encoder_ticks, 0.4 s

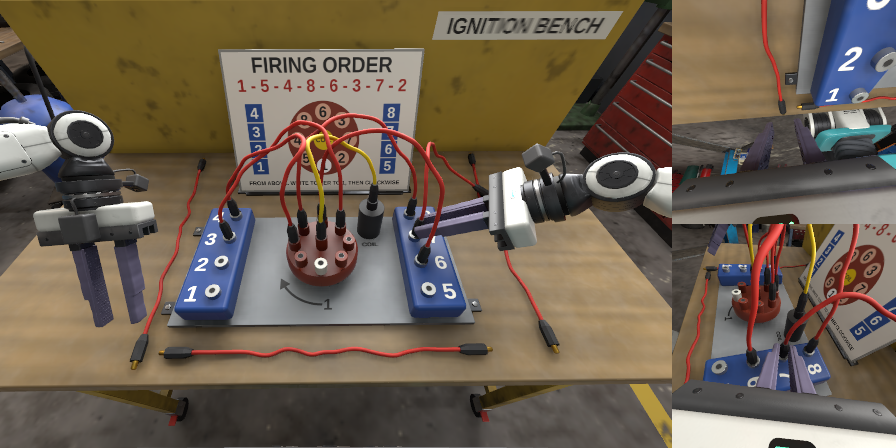R joints 101 68 -120 109 133 -32 -61, 473 -165 94, 26 72 -64, 94 -33 0, 17. L joints 92 59 -106 95 116 -106 43, 309 327 83, -63 -7 -77, 11 -99 0, 38. Torso joints 376. Base. Head 0 50. Camera 145 0 491, 64 0 -77, 0 -100 0
3192,2819,681,3293,3557,1688,1353,17,3100,2722,844,3129,3372,839,2532,38,376,0,0,2048,2048,2618

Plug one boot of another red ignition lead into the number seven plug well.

3165,2808,680,3278,3553,1699,1339,0,3100,2718,844,3123,3374,836,2532,38,375,0,0,2048,2047,2617
